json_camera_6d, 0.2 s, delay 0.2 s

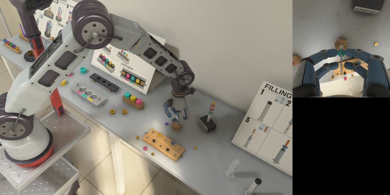R 127 89 1075, -2 71 71, 59 58 -56, 15, tips 18 -15 131, 18 16 131, -18 14 130, -18 -14 130. Camera 1697, 2 -71 -71
{"arm": {"position": [0.127, 0.089, 1.075], "rotation": [0.808, -0.406, 0.428, 0.589, 0.577, -0.565], "gripper": 0.015, "thumb": [0.018, -0.015, 0.131], "index": [0.018, 0.016, 0.131], "middle": [-0.018, 0.014, 0.130], "ring": [-0.018, -0.014, 0.130]}}

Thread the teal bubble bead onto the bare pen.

{"arm": {"position": [0.127, 0.077, 1.064], "rotation": [0.829, -0.383, 0.406, 0.558, 0.592, -0.581], "gripper": 0.021, "thumb": [0.018, -0.020, 0.131], "index": [0.018, 0.020, 0.131], "middle": [-0.018, 0.019, 0.130], "ring": [-0.018, -0.019, 0.130]}}
